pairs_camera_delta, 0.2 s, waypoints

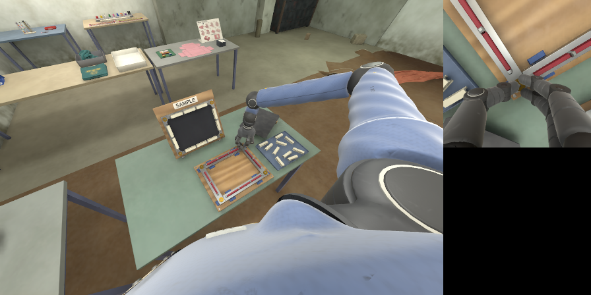R 153 -17 1039, -3 61 79, -100 -8 3, 0, tips 0 -7 172, 15 12 176, -15 18 177. Base. Camera 872, 0 -61 -80

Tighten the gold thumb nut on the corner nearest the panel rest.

position x=-1 y=-3 z=+5 rotation rx=+0.5 ry=+0.3 rz=+0.5 thumb thumb_x=+0 thumb_y=+22 thumb_z=-13 index index_x=+0 index_y=-18 index_z=-10 middle middle_x=+0 middle_y=-25 middle_z=-10 | base forward=+0 left=+0 turn_left=+0.0
